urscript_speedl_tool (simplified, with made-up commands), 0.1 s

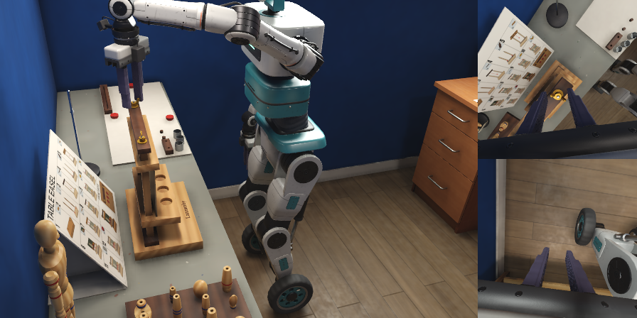R 78 1261 1922, 0 100 0, 29 0 -96, 36. L -280 559 1168, 0 100 0, 44 0 90, 43. Base. Camera 1728, 1 54 84, 100 -3 0

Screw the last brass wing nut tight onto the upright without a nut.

right: speedl(in_tool([0.000, 0.000, 0.000, 0.00, 0.00, 0.00]), a=5)
right: rq_move(183)
left: speedl(in_tool([0.000, 0.000, 0.000, 0.00, 0.00, 0.00]), a=5)
left: rq_move(249)
set_base([0.000, 0.000, 0.00])
